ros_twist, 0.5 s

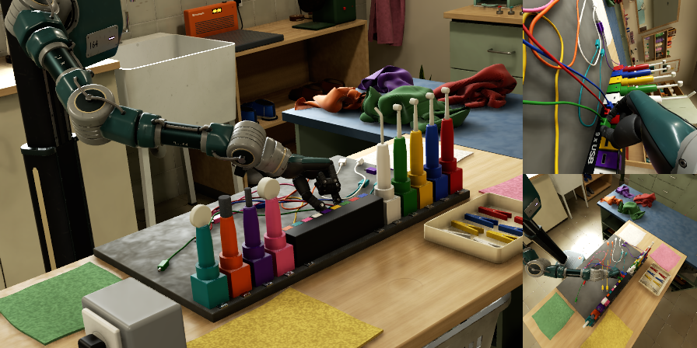R 759 -186 63, 57 -16 -81, 43 89 13, 2, tips 19 35 123, 17 60 125, 7 45 63, -10 42 56, -22 42 51. Base. Camera 1320 -1635 710, -42 84 -34, 91 41 -8

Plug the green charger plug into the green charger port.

twist: {linear: {x: -0.024, y: 0.012, z: 0.000}, angular: {x: 0.00, y: 0.00, z: 0.00}}
gripper: {position: 0.000}
thumb: {thumb_x: 0.000, thumb_y: -0.012, thumb_z: 0.008}
index: {index_x: -0.002, index_y: 0.010, index_z: 0.008}
middle: {middle_x: 0.000, middle_y: 0.000, middle_z: 0.000}
ring: {ring_x: 0.000, ring_y: 0.000, ring_z: 0.000}
little: {little_x: 0.000, little_y: 0.000, little_z: 0.000}
cmd_vel: {linear: {x: 0.001, y: -0.001}, angular: {z: -0.003}}
